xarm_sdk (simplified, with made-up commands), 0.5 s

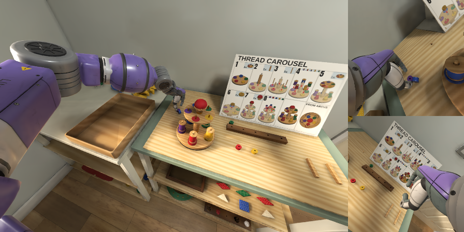R 534 -345 232, 0 0 -100, 99 17 0, 12, tips 17 28 106, 18 66 108, 6 43 74, -10 40 66. L 665 168 43, 0 -1 -100, -96 27 0, 19, tips 15 -23 124, 15 -71 125, 6 -43 74, -10 -40 66. Base. Head 20 43. Camera 191 28 435, 69 24 -68, 33 -94 0
right.set_servo_cartesian([533.8, -345.0, 231.6, -179.8, 0.0, 99.7])
right.set_gripper_position(109)
right.move_thumb(17.0, 27.5, 106.3)
right.move_index(17.7, 66.3, 107.8)
right.move_middle(5.9, 43.3, 74.1)
right.move_ring(-9.7, 39.9, 65.8)
left.set_servo_cartesian([664.9, 168.1, 43.2, -179.8, -0.3, -105.5])
left.set_gripper_position(167)
left.move_thumb(14.6, -23.1, 124.0)
left.move_index(15.3, -70.8, 124.9)
left.move_middle(6.4, -43.2, 74.5)
left.move_ring(-9.8, -40.3, 65.8)
base.move(0.0, 0.0, 0.0)
head.move(19.6, 43.2)

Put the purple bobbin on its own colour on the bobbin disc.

right.set_servo_cartesian([533.7, -344.9, 231.4, -179.8, 0.0, 99.8])
right.set_gripper_position(110)
right.move_thumb(16.9, 27.3, 106.3)
right.move_index(16.9, 66.4, 107.7)
right.move_middle(5.9, 43.4, 74.3)
right.move_ring(-9.8, 39.9, 65.9)
left.set_servo_cartesian([664.4, 168.9, 36.5, -179.9, -0.3, -105.2])
left.set_gripper_position(165)
left.move_thumb(14.8, -23.8, 124.2)
left.move_index(15.2, -70.6, 124.8)
left.move_middle(6.4, -43.3, 74.7)
left.move_ring(-9.8, -40.4, 65.8)
base.move(0.0, -0.2, 0.0)
